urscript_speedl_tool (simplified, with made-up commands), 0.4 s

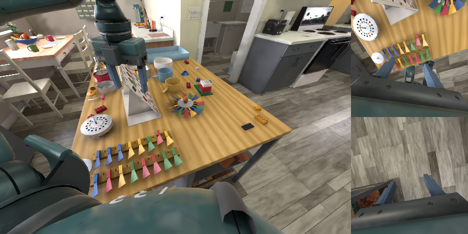R 812 355 63, 31 94 11, 35 -1 -94, 73. L -132 178 318, -2 100 2, 98 2 -21, 74. Base. Head 20 44. Camera 1298, 0 69 72, 100 0 0

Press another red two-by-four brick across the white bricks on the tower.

right: speedl(in_tool([0.000, 0.000, 0.000, 0.00, 0.00, 0.00]), a=5)
right: rq_move(86)
left: speedl(in_tool([0.056, -0.174, 0.079, 0.04, 0.20, -0.59]), a=5)
left: rq_move(73)
set_base([0.000, 0.000, 0.000])
set_head([0.00, 0.00])
